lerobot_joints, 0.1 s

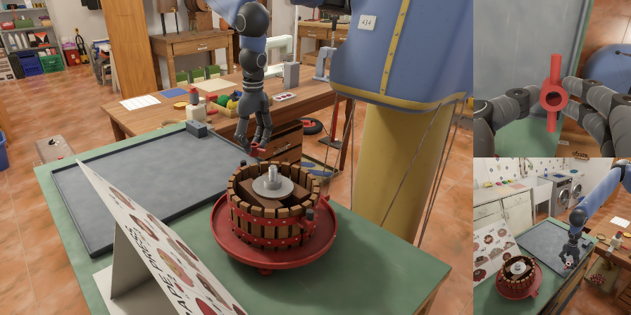R joints 107 32 -118 129 -67 -1 -5, 569 -119 74, 1 0 -100, -99 -15 -1, 23, tips 0 -24 176, 15 21 177, -15 22 178. Torso joints 727. Base. Camera 1109 562 520, -50 -71 -49, -81 59 -4
{"j1.pos": 107.2, "j2.pos": 32.3, "j3.pos": -117.6, "j4.pos": 129.1, "j5.pos": -67.4, "j6.pos": -0.5, "j7.pos": -5.1, "grip.pos": 15, "thumb_x.pos": 0.0, "thumb_y.pos": -24.3, "thumb_z.pos": 175.9, "index_x.pos": 15.2, "index_y.pos": 21.0, "index_z.pos": 177.5, "middle_x.pos": -15.2, "middle_y.pos": 21.6, "middle_z.pos": 177.6, "t1.pos": 726.7, "forward.pos": 0.0, "left.pos": 0.0, "turn_left.pos": 0.0}

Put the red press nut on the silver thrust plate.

{"j1.pos": 110.6, "j2.pos": 31.1, "j3.pos": -114.6, "j4.pos": 128.4, "j5.pos": -69.2, "j6.pos": 5.0, "j7.pos": -4.1, "grip.pos": 5, "thumb_x.pos": 0.0, "thumb_y.pos": -6.3, "thumb_z.pos": 168.9, "index_x.pos": 15.2, "index_y.pos": 7.0, "index_z.pos": 172.5, "middle_x.pos": -15.2, "middle_y.pos": 6.6, "middle_z.pos": 172.6, "t1.pos": 726.5, "forward.pos": 0.0, "left.pos": 0.0, "turn_left.pos": 0.0}
